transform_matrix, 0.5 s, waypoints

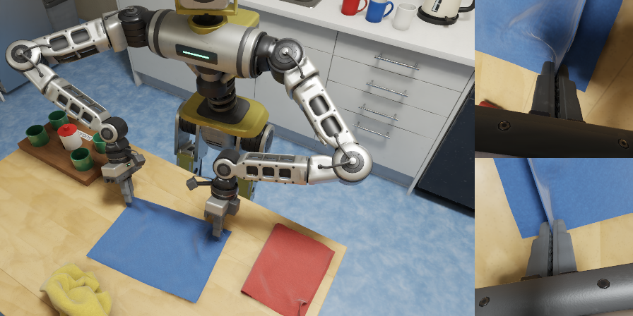R 358 -120 838, 33 26 -91, 94 0 34, 2. L 356 165 839, 34 0 -94, -94 0 -34, 2. Base. Camera 832 422 1691, -64 -27 -72, -40 92 1
right matrix: -0.089 0.939 0.332 0.358 0.966 -0.001 0.260 -0.120 0.244 0.344 -0.907 0.838; gripper: 0.002
left matrix: 0.002 -0.939 0.344 0.356 -1.000 -0.001 0.003 0.165 -0.002 -0.344 -0.939 0.839; gripper: 0.002
base: 0.000 0.000 0.000

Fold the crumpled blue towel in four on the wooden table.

right matrix: -0.089 0.939 0.332 0.354 0.966 -0.001 0.260 -0.119 0.245 0.344 -0.907 0.827; gripper: 0.000
left matrix: 0.002 -0.938 0.346 0.352 -1.000 -0.001 0.004 0.167 -0.003 -0.346 -0.938 0.830; gripper: 0.000
